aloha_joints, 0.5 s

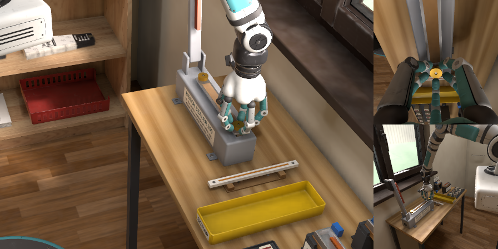R joints 26 63 88 -1 29 47, 565 -251 111, 0 0 -100, 29 -96 0, 34, tips 0 -25 147, 23 -8 146, 15 20 146, -15 20 146, -23 -8 146. Torso joints 857. Base. Camera -294 -1063 1051, 50 59 -63, 80 -60 7
[0.460, 1.105, 1.529, -0.009, 0.509, 0.821, 0.21, 0.000, -0.025, 0.147, 0.023, -0.008, 0.146, 0.015, 0.020, 0.146, -0.015, 0.020, 0.146, -0.023, -0.008, 0.146, 0.857, 0.000, 0.000, 0.000]

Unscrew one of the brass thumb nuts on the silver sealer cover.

[0.463, 1.105, 1.529, -0.001, 0.510, 1.866, 0.21, 0.000, -0.024, 0.147, 0.023, -0.008, 0.146, 0.015, 0.020, 0.146, -0.015, 0.020, 0.146, -0.023, -0.008, 0.146, 0.857, 0.000, 0.000, 0.000]
